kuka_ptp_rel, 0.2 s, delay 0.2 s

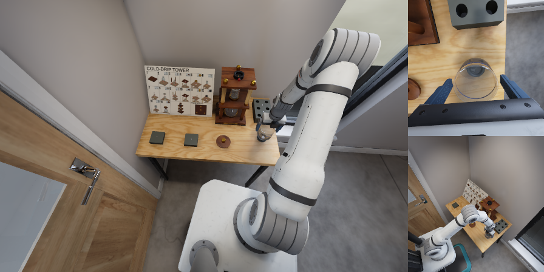R joints 5 47 108 -1 24 -15, 565 -43 96, 0 0 -100, 19 -98 0, 102. Torso joints 548. Camera -11 169 844, 50 14 -86, 27 -96 0

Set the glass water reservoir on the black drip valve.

PTP_REL {A1 -0.01, A2 0.00, A3 0.00, A4 -0.04, A5 -0.01, A6 0.05}
GRIP(78.8)
